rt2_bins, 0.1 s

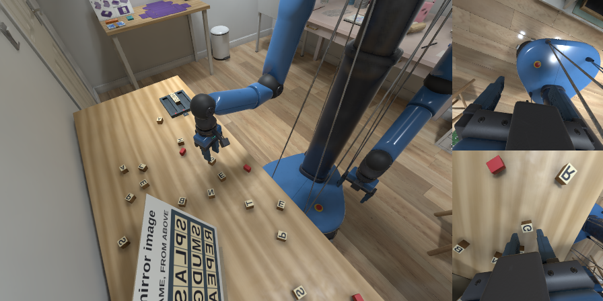R 487 -255 844, 0 0 -100, -99 -11 0, 38. L 134 211 625, 0 0 -100, -8 -100 0, 94. Base. Camera 777 141 1448, -43 -47 -77, -68 73 -6

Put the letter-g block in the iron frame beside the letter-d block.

0 128 128 123 128 128 129 153 128 128 128 128 128 128 0 128 128 128
